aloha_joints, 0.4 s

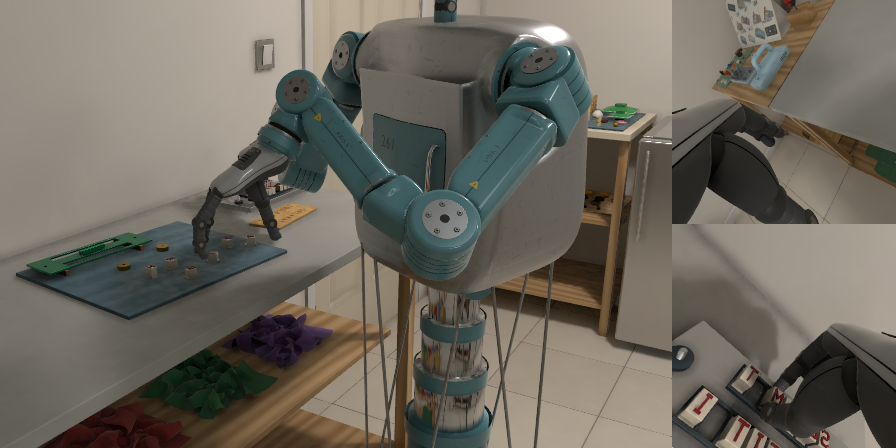R joints 16 29 108 88 7 -86 -47, 47 -744 887, 0 0 -100, 44 -90 0, 6, tips 15 31 124, 16 60 125, 7 45 63. L joints 58 15 -53 116 24 -112 61, 469 56 1047, 0 0 -100, -100 0 0, 96, tips 15 12 123, 21 -106 124, 4 -106 125. Torso joints 356. Base. Camera 915 1009 1406, -51 -80 -31, -84 54 0
[1.018, 0.267, -0.920, 2.027, 0.417, -1.960, 1.056, 1.00, 0.015, 0.012, 0.123, 0.021, -0.106, 0.124, 0.004, -0.106, 0.125, 0.282, 0.500, 1.892, 1.540, 0.124, -1.507, -0.815, 0.06, 0.015, 0.031, 0.124, 0.016, 0.060, 0.125, 0.007, 0.045, 0.063, 0.356, 0.000, 0.000, 0.000]

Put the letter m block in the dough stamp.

[1.018, 0.267, -0.920, 2.027, 0.417, -1.960, 1.056, 1.00, 0.015, 0.012, 0.123, 0.021, -0.106, 0.124, 0.004, -0.106, 0.125, 0.282, 0.500, 1.891, 1.541, 0.122, -1.508, -0.814, 0.11, 0.015, 0.028, 0.124, 0.016, 0.063, 0.125, 0.006, 0.045, 0.063, 0.356, 0.000, 0.000, 0.000]
